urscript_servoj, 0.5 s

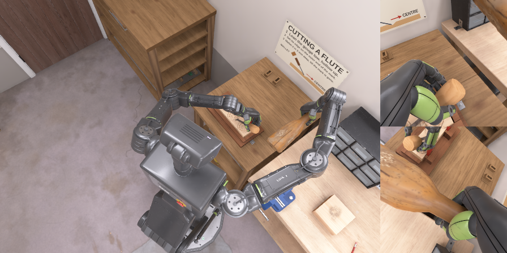R joints 105 32 -105 48 115 -90 -57, 581 -305 1104, -18 -40 -90, 26 86 -44, 0, tips 13 50 120, 21 45 122, 3 47 122, -13 47 122, -27 48 108. L joints 62 18 -68 98 54 -64 56, 472 -97 989, -23 -38 -90, -90 44 4, 32, tips 15 -21 125, 20 -69 125, 4 -67 125, -12 -63 121, -27 -65 109. Torso joints 479. Base. Camera -173 -203 2278, 33 26 -91, 59 -81 -2
servoj([1.8368, 0.5627, -1.8394, 0.8346, 2.0024, -1.5674, -0.9882]) # right
rq_move(255) # right
set_thumb([0.013, 0.050, 0.120]) # right
set_index([0.021, 0.045, 0.122]) # right
set_middle([0.003, 0.047, 0.122]) # right
set_ring([-0.013, 0.047, 0.122]) # right
set_little([-0.027, 0.048, 0.108]) # right
servoj([1.0734, 0.3166, -1.1827, 1.7126, 0.9393, -1.1143, 0.9726]) # left
rq_move(170) # left
set_thumb([0.015, -0.021, 0.125]) # left
set_index([0.020, -0.069, 0.125]) # left
set_middle([0.004, -0.067, 0.125]) # left
set_ring([-0.012, -0.063, 0.121]) # left
set_little([-0.027, -0.065, 0.109]) # left
set_torso([0.479])
set_base([0.000, 0.000, 0.0000])

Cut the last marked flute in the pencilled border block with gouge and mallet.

servoj([1.8332, 0.5502, -1.8361, 0.8043, 2.0148, -1.5913, -0.9993]) # right
rq_move(254) # right
set_thumb([0.023, 0.081, 0.100]) # right
set_index([0.017, 0.017, 0.103]) # right
set_middle([0.006, 0.038, 0.117]) # right
set_little([-0.026, 0.047, 0.108]) # right
servoj([1.0745, 0.3212, -1.1806, 1.7137, 0.9434, -1.1147, 0.9684]) # left
rq_move(210) # left
set_thumb([0.019, -0.060, 0.110]) # left
set_index([0.020, -0.048, 0.118]) # left
set_middle([0.004, -0.057, 0.121]) # left
set_ring([-0.011, -0.059, 0.120]) # left
set_base([0.000, 0.000, 0.0004])
